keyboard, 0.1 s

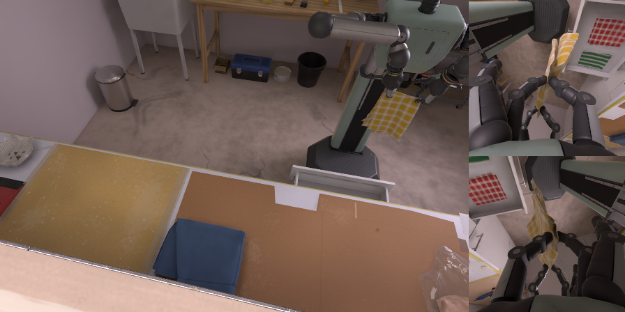R 699 872 1022, 29 94 18, 22 -25 94, 0, tips 0 1 143, 23 77 145, 0 19 146, -23 87 141. L 821 870 993, -18 94 29, -22 25 -94, 0, tips 0 12 143, 23 -77 145, 0 -5 147, -23 -86 142. Base. Camera 1979, 0 79 61, 100 -1 0

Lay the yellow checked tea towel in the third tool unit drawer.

R> f11 x1 L> f11
